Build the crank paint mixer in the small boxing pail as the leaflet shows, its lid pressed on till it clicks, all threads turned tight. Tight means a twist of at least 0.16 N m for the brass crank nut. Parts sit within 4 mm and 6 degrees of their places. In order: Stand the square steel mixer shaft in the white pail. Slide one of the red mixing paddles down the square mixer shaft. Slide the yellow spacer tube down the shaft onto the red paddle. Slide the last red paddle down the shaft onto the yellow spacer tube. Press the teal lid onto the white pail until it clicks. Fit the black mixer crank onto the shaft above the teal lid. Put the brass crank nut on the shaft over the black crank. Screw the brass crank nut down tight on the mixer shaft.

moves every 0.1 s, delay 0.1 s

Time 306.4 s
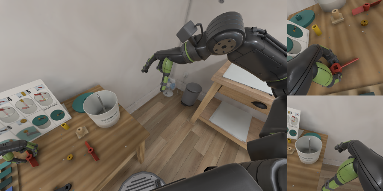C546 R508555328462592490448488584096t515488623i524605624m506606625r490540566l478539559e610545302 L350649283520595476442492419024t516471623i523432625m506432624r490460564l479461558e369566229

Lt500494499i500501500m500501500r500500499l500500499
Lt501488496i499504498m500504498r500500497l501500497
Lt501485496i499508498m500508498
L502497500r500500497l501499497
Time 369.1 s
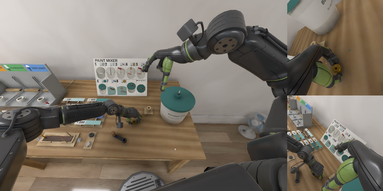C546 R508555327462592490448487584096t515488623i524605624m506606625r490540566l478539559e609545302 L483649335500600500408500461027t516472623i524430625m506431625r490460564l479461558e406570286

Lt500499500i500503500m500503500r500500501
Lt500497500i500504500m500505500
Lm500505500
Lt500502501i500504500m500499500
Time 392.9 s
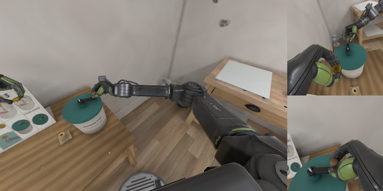C546 R429597348420557482472490596015t515533624i523562625m506564625r490540565l479539558e552574324 L374570315539592490447513416021t515470624i523435626m506435625r490457556l478458551e369545234

Rt502524491m500486494r500500497l501500497
Ri498488496r500500497
Rt502524490r500500497l500500498
Ri498489497r500500497l500500498
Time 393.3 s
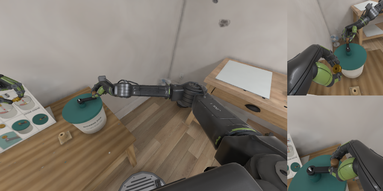C546 R429597348420557482472490596014t516533624i524561624m507564625r490540561l479539555e552574324 L374570315539592490447513416021t515470624i523435626m506435625r490457556l478458551e369545234

R501498499
R500496499502500497500t502523491i498490497r500501497l500501498
R500493499504500493500
R499491498505500490500e490476505
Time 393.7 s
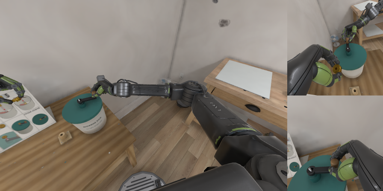C546 R429596348421560484472489595014t516533624i524561625m507564625r490540558l479540553e551573325 L374570315539592490447513416021t515470624i523435626m506435625r490457556l478458551e369545234

R498490498506500489500t501522492i498491497m499487495r499501499l500501499e487471505
R498491498506500489500
R499492498505500490500
R500493498504500492500t501521492r500502499l500501499
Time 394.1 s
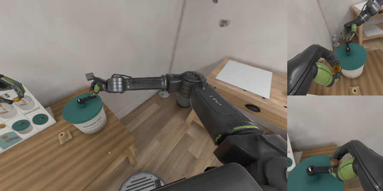C546 R428593347433574490469485594015t515533624i523561625m507564625r490541557l478541551e546560327 L374570315539592490447513416021t515470624i523435626m506435625r490457556l478458551e369545234

R501495499503499495500
R501497499t501520492i499492497
R501498499500500499500
hold
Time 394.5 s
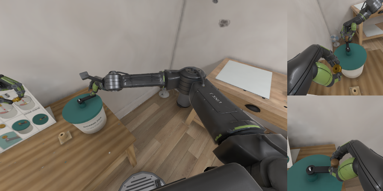C546 R428593347437577491468485593014t515533624i524561625m507564625r490543556l478542551e545557327 L374570315539592490447513416021t515470624i523435626m506435625r490457556l478458551e369545234

Rt501521492 Lm500505499
Rt502522491i498492497m499487494
R502501499
R502502499
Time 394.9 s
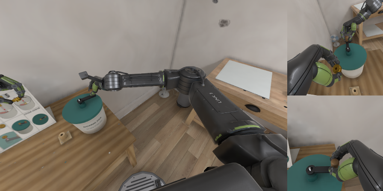C546 R428593347438578491468485594014t515533624i524561625m507564625r490543556l478542551e544557327 L374570315539592490447513416021t515470624i523435626m506434626r490457556l478458551e369545234

R501503499t501523491i499491497m499486494
R501503499
R501503499
R502502499
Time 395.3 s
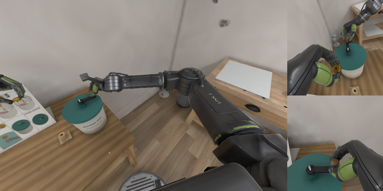C546 R428594347438578491468485594014t516533623i524560625m507564625r490543556l478542551e544558327 L374570315539592490447513416021t515470624i523435626m506434626r490457556l478458551e369545234

R502501499
hold
Lt501491498m500506498
hold
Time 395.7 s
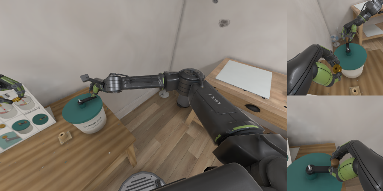C546 R428595347438578491468485594014t516533623i524560625m507564625r490543556l478542551e544559327 L374570315539592490447513416021t515470624i523435626m506434626r490457556l478458551e369545234

L503500500500499501500
L514505506501495504500
L526510513502490508500
L536515518503486511500
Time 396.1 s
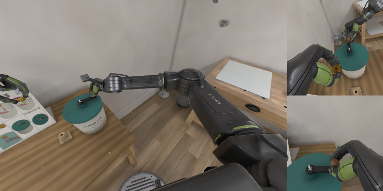C546 R428595347438578491468485594014t516533623i524560625m507564625r490543556l478542551e544559327 L378572317535593492452511413021t515470624i523435626m506434626r490457556l478458551e369546233

L542518520505483514500t501489497i499505499m500507497
L545519522505482514500t501487496i499506498
L545519523504483514500m500508497e502493510
L545519523500483512500
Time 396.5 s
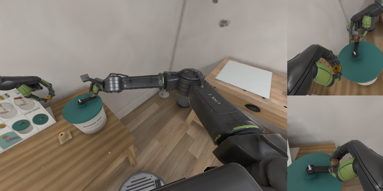C546 R428595347438578491468485594014t516533623i524560625m507564625r490543556l478542551e544559327 L394581328516599504473508404020t515470624i523435625m506435625r490457556l478458551e368547229

L542518523497484510500
L532516518496487507500
L520514511496491505500
L510507504t500489497i499505499m500506497
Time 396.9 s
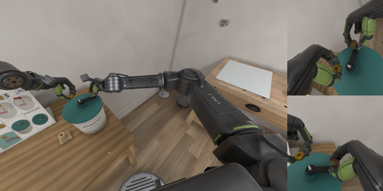C546 R428595347438578491468485594014t516533623i524560624m507564625r490543556l478542551e544559326 L409590337500600500494500400020t515470624i523435625m506435625r490457556l478458551e372542244

Lt500491498i500503499m500505498
hold
hold
hold
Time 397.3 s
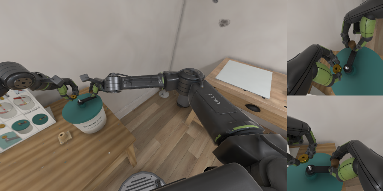C546 R428595347438578491468485594014t516533623i524560625m507564625r490543556l478542551e544559327 L410590337500600500495500400021t515470624i524435625m506435625r490457556l478458551e372542245

Le502492502
Le503481500
Le504479500
Le505480501
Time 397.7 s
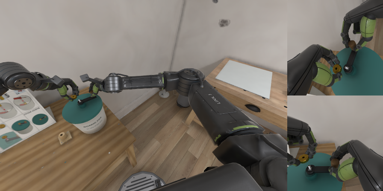C546 R428595347438578491468485594014t516533623i524560624m507564625r490543556l478542551e544559326 L410591337500600500495500400021t515470624i524435625m506435625r490457556l478458551e373538245

Rt500522492m499485493 Le506480502
Le507480503
Le508480503
Le509479503
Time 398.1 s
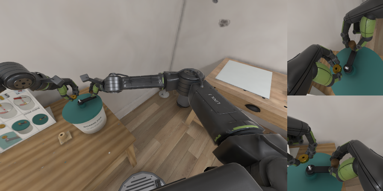C546 R428595347438578491468485594014t515533624i524560624m507564625r490543556l478542551e544559326 L410591337500600500495500400021t515470624i524435625m506435625r490457556l478458551e376526245

Le508482503
hold
L501499499
hold
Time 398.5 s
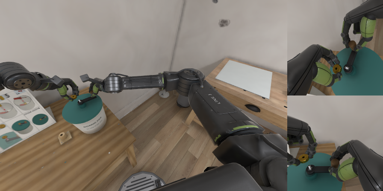C546 R428595347438578491468485594014t515533624i524560624m507564625r490543556l478542551e544559326 L410591337500600500495500400021t515470624i524435625m506435625r490457556l478458551e378522246

hold
hold
L503499499
L505499499500498500500
L507499499
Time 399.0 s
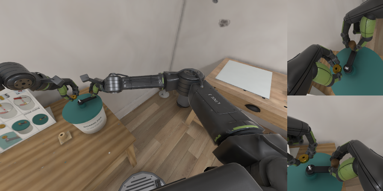C546 R428595347438578491468485594014t515533624i524560624m507564625r490543556l478542551e544559326 L410591337500600500496500400021t515470624i524435625m506435625r490457556l478458551e378522246

L507499498500498501500e501502504
L507499498500497501500e500504504
L507499499500497500500
L507499499500498500500
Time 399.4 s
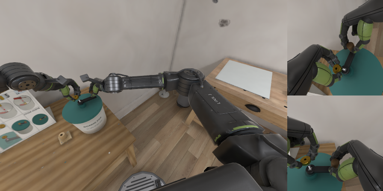C546 R428595347438578491468485594014t515533624i524560624m507564625r490543556l478542551e544559326 L413591337500600500500500400021t515470624i524435625m506435625r490457556l478458551e378522247

L506501499e500504504
L505503499500499500500e498507503
L503505499e498507503
L502504499e499506503
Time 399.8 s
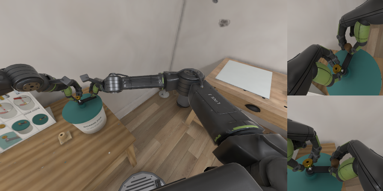C546 R428595347438578491468485594014t515533624i524560624m507564625r490543556l478542551e544559326 L414592337500600500502500400021t515470624i524435625m506435625r490457556l478458551e378524248

L501504499e499506502
L501504499e499506502
Ri498493498 L502504499e498506502
L502505499e498506502
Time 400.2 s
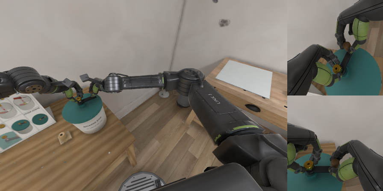C546 R428595347438578491468485594014t515533624i524560624m507564625r490543556l478542551e544559326 L414595337500600500502500400021t515471624i524435625m506435625r490457556l478458551e377527249

L501504499e499506502
R501499499 L501498499t500489497i499504500m500506498e501500502
Lt500488496i499504499
hold
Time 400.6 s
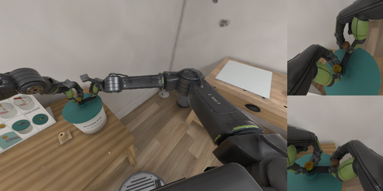C546 R428595347438578491468485594014t515533624i523560625m506564625r490543556l478542551e543559327 L414595337500600500502500400020t515470624i524435625m506435625r490457556l478458551e377527249

R502499499
hold
hold
L501499499500513500500t500487497i499505499m500507498
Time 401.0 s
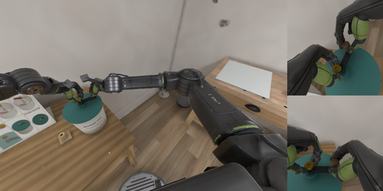C546 R428595347438578491468485594014t515533624i523560625m506564625r490543556l478542551e544559326 L414595337500600500502500400020t515470624i524435625m506435625r490457556l478458551e377527249

L501499499500527500500t500487496i499506499m500508497
Rt500521492m499486493 L500499500501533500500t500485496e491525496
L500499500501534500500t500484495i499507498m500509497e491536500
L500499499500535500500
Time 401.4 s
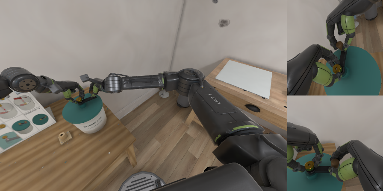C546 R428595347438578491468485594014t515533624i523560625m506563625r490543556l478542551e544559327 L414595337500600500463500407020t515470624i524435625m506435625r490457556l478458551e374533247

L501500500500537501500
L502500500501540501500
L501500500500543500500
L501500500500546500500
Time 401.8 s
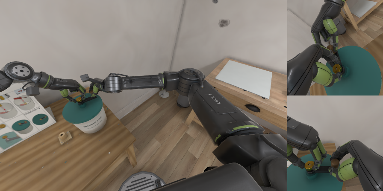C546 R428595347438578491468485594014t515533624i523560625m506563624r490543556l478542551e544559327 L414595337500600500414500450020t515470624i524435625m506435625r490457556l478458551e376545255

L502500499501548501500e523505539
L502500499501548501500
Rt499522492i499492497 L502500500500548501500
L502501500500548501500
